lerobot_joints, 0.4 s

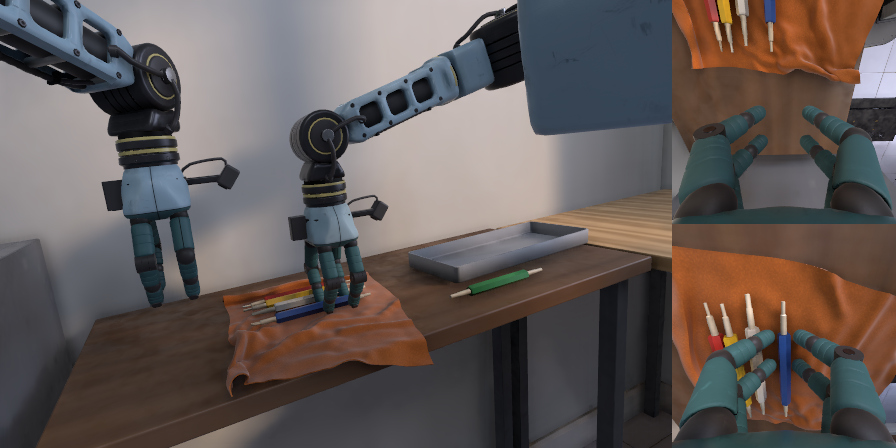R joints 85 -3 -108 74 -90 72 87, 433 81 18, 0 0 -100, -99 16 0, 18, tips 19 -17 131, 19 17 131, -19 17 131, -19 -17 131. L joints 105 64 -117 110 -89 75 -144, 444 284 91, 0 0 -100, -99 15 0, 37, tips 19 27 131, 19 -27 131, -19 -27 131, -19 26 131. Torso joints 639. Base. Camera -17 326 216, 85 -49 -18, -51 -85 -11
{"right_j1.pos": 85.0, "right_j2.pos": -2.8, "right_j3.pos": -107.9, "right_j4.pos": 74.0, "right_j5.pos": -90.2, "right_j6.pos": 71.6, "right_j7.pos": 86.6, "right_grip.pos": 17, "right_thumb_x.pos": 18.8, "right_thumb_y.pos": -17.2, "right_thumb_z.pos": 131.0, "right_index_x.pos": 18.6, "right_index_y.pos": 17.4, "right_index_z.pos": 131.2, "right_middle_x.pos": -18.6, "right_middle_y.pos": 16.7, "right_middle_z.pos": 130.6, "right_ring_x.pos": -18.6, "right_ring_y.pos": -17.1, "right_ring_z.pos": 131.1, "left_j1.pos": 104.8, "left_j2.pos": 63.6, "left_j3.pos": -117.1, "left_j4.pos": 110.4, "left_j5.pos": -88.8, "left_j6.pos": 74.6, "left_j7.pos": -143.6, "left_grip.pos": 33, "left_thumb_x.pos": 18.7, "left_thumb_y.pos": 26.5, "left_thumb_z.pos": 131.4, "left_index_x.pos": 18.6, "left_index_y.pos": -26.7, "left_index_z.pos": 131.2, "left_middle_x.pos": -18.6, "left_middle_y.pos": -26.6, "left_middle_z.pos": 131.0, "left_ring_x.pos": -18.6, "left_ring_y.pos": 26.5, "left_ring_z.pos": 130.9, "t1.pos": 639.1, "forward.pos": 0.0, "left.pos": 0.0, "turn_left.pos": 0.0}

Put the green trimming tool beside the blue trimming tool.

{"right_j1.pos": 91.5, "right_j2.pos": 8.8, "right_j3.pos": -106.0, "right_j4.pos": 92.5, "right_j5.pos": -89.3, "right_j6.pos": 74.0, "right_j7.pos": 92.4, "right_grip.pos": 19, "right_thumb_x.pos": 18.8, "right_thumb_y.pos": -18.8, "right_thumb_z.pos": 131.0, "right_index_x.pos": 18.6, "right_index_y.pos": 19.1, "right_index_z.pos": 131.2, "right_middle_x.pos": -18.6, "right_middle_y.pos": 18.9, "right_middle_z.pos": 130.6, "right_ring_x.pos": -18.6, "right_ring_y.pos": -19.2, "right_ring_z.pos": 131.1, "left_j1.pos": 104.8, "left_j2.pos": 63.5, "left_j3.pos": -117.1, "left_j4.pos": 110.5, "left_j5.pos": -88.8, "left_j6.pos": 74.7, "left_j7.pos": -143.5, "left_grip.pos": 33, "left_thumb_x.pos": 18.7, "left_thumb_y.pos": 26.6, "left_thumb_z.pos": 131.3, "left_index_x.pos": 18.6, "left_index_y.pos": -26.8, "left_index_z.pos": 131.1, "left_middle_x.pos": -18.6, "left_middle_y.pos": -26.7, "left_middle_z.pos": 131.0, "left_ring_x.pos": -18.6, "left_ring_y.pos": 26.7, "left_ring_z.pos": 130.9, "t1.pos": 639.0, "forward.pos": -0.1, "left.pos": -0.2, "turn_left.pos": 0.0}
